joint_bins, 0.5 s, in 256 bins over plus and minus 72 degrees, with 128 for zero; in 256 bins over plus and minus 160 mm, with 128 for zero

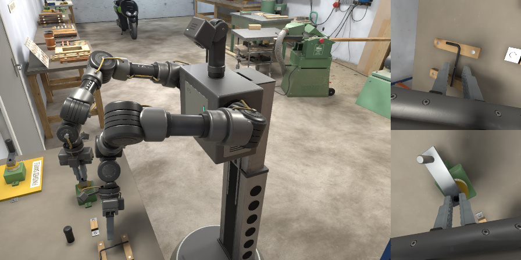R joints 108 0 -123 75 -62 26 94, 588 -60 108, 0 0 -100, -95 30 0, 14. L joints 107 1 -134 101 -75 1 0, 530 216 55, 18 49 -85, -2 -87 -50, 24. Torso joints 764. Base. Camera 523 908 807, -34 -80 -50, -92 40 0

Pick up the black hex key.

132 126 120 130 137 132 27 32 128 128 128 128 128 128 128 55 127 128 128 128
